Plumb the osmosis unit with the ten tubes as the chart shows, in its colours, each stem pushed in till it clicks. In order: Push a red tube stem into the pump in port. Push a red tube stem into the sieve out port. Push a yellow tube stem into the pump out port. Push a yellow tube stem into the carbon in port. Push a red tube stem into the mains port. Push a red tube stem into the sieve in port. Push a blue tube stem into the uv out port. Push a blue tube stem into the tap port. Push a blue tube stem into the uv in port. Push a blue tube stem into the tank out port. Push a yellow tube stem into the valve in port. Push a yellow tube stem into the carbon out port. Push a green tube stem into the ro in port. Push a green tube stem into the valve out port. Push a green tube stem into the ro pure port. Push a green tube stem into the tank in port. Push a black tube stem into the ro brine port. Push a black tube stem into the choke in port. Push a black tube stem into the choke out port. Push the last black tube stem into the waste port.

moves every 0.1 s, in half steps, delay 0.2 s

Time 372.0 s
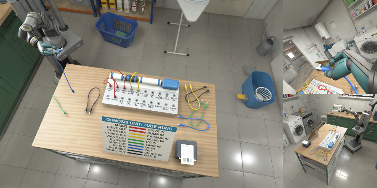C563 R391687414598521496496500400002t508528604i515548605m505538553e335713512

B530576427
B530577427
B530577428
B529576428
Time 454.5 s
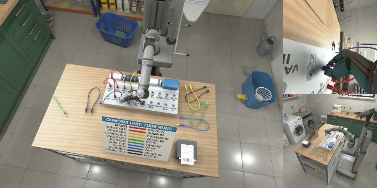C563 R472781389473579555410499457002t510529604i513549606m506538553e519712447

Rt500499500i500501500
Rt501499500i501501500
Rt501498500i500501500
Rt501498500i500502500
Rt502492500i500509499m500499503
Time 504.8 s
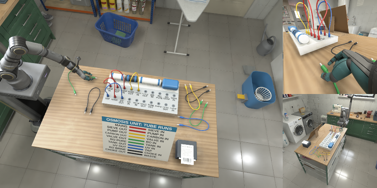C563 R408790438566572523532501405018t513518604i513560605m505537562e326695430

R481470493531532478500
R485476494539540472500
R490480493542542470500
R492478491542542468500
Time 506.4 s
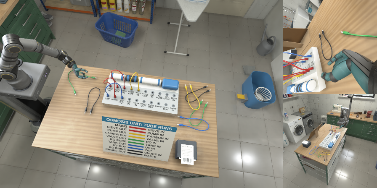C563 R405771431597498476487582444017t513519604i513560605m505536562e322692430

R507478491542536462500
R507478490542536462500
R509478490542536462500
R510476488542536462500
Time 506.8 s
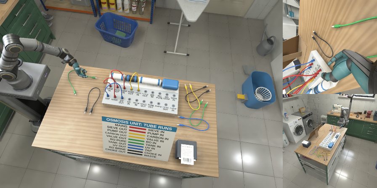C563 R406767429587486453499595469017t513519604i513560605m505536562e323692431

R510474488540534461500
R508474488541534460500
R507474490541534460500
R510474488541534460500
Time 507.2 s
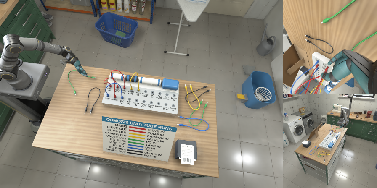C563 R407762426571482432518598492017t513519604i513560605m505536562e323692431

R510474488541534460500
R510474488541534460500
R510472488541534458500
R510472486539532457500e499498489
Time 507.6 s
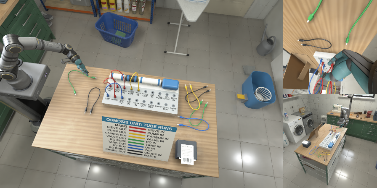C563 R408758424550486414542590509017t513519604i513560605m505536562e323692430

R508472486539532457500
R508472486539532457500
R510470486541532458500
R510470486539532457500
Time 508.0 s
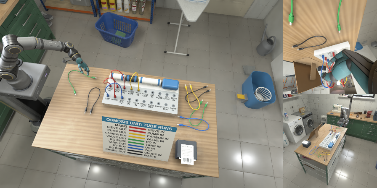C563 R409754422529498404566572519017t513519604i513560605m505536562e322692429

R509470484539532457500
R507470483539532457500
R507470483539532457500
R507470483538532455500
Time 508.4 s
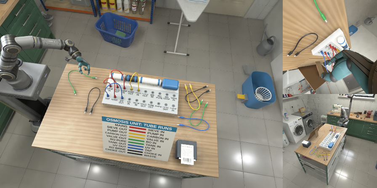C563 R410749419511517402586547518017t513519604i513560605m505536562e321691428

R506470485538532455500
R507470483538532455500
R507470483538530455500
R507470481538532455500
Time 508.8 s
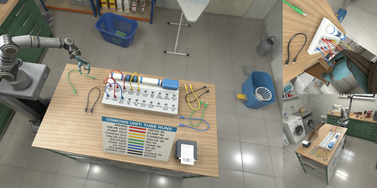C563 R410745417500538408598519507017t513519604i513560605m505536562e319689427

R505470483538532455500
R505470481538532455500
R503470482538530455500
R504470480536530454500
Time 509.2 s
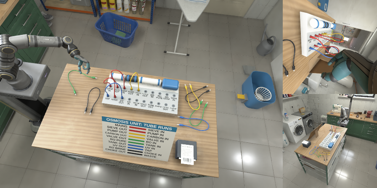C563 R411740415496559420599491489017t513519604i513560605m505536562e317688426

R503472482536530454500
R504472480536532454500
R503472482538532455500
R502472480538532455500
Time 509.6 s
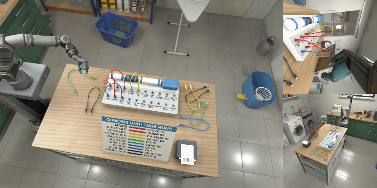C563 R412736412502576435589469466017t513519604i513560605m505536562e315687425

R501472482536532454500
R501474482536532454500
R501474482534532454500
R501474482536532452500
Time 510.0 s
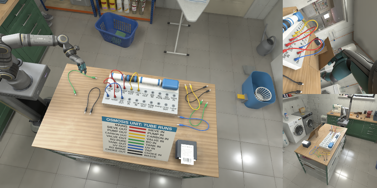C563 R413731410514587452569457442017t513519604i513560605m505536562e312685424

R501476482533530455500
R501482488523520469500
hold
hold
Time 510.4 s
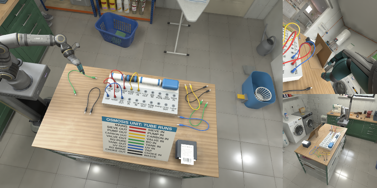C563 R414727407530589467545456422017t513519604i513560605m505536562e310684423

R501500498500500500500
hold
R499500496503502497500
R500492492513512485500
R499484487523522469500
R501476484531530457500
